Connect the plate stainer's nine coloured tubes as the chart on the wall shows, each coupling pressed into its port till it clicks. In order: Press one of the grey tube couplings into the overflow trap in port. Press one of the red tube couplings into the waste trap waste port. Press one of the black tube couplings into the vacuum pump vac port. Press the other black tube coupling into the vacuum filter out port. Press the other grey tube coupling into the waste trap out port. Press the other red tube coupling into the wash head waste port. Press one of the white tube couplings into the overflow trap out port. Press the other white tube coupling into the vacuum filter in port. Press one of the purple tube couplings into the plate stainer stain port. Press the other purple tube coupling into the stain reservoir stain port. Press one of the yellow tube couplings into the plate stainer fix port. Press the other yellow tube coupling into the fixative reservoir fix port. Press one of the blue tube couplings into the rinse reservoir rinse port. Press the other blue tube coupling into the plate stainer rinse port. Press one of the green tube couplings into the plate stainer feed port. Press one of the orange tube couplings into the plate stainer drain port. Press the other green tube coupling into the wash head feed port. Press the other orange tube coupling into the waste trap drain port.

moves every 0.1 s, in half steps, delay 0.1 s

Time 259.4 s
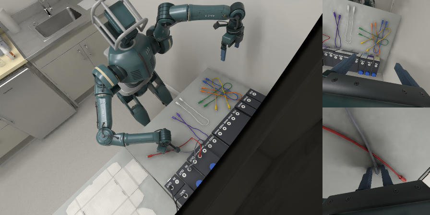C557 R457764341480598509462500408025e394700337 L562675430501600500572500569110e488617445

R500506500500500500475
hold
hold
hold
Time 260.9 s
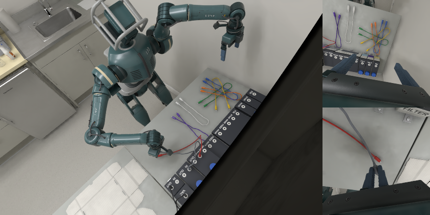C557 R451742325496600506464504407011e380691335 L562675430501600500572500569110e488617445

R471432402493496463500
R474434399492496457500
R481436396490496450500
R495440404487494443500
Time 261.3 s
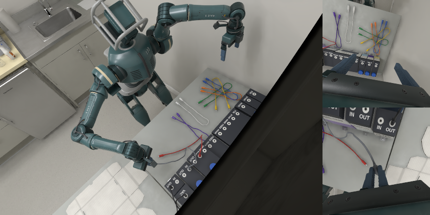C557 R446727304527596501469509405011e366686338 L562675430501600500572500569110e488617445

R508444418485494438500
R523454440483494438500
R538464464482496440500
R551474492483496444500
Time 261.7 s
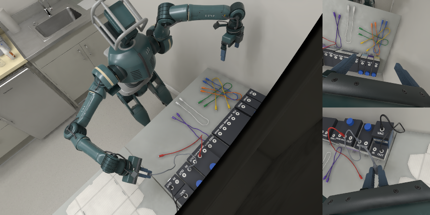C557 R450717291565576493478510403011e357687341 L562675430501600500572500569110e488617445

R561480511484498449500
R567488527485498453500
R572496541486498457500
R578502552486500459500e501518502
